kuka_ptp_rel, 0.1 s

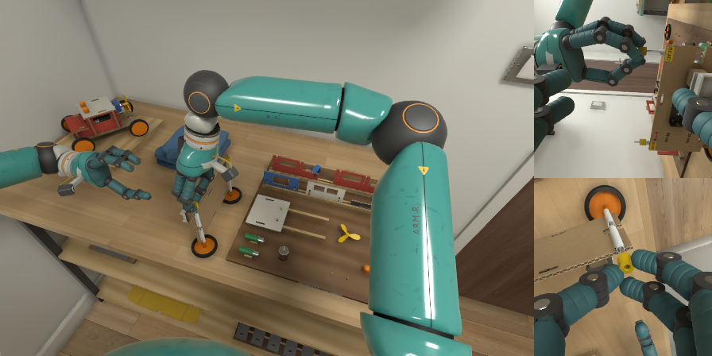R joints 140 45 -84 96 -59 77 107, 440 58 175, -9 22 -97, -87 45 18, 0, tips 0 -8 145, 12 14 147, -12 4 146. L joints 104 87 -90 90 13 81 69, 475 183 190, -26 -96 1, 0 -1 -100, 77, tips 0 48 145, 12 -47 147, -12 -46 146. Torso joints 355. Base. Camera 63 -92 621, 71 0 -71, 3 -100 3

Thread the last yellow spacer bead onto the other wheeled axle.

R: PTP_REL {A1 -0.18, A2 -0.03, A3 -0.09, A4 0.14, A5 -0.18, A6 -0.21, A7 0.05}
R: GRIP(0.0)
L: GRIP(78.1)
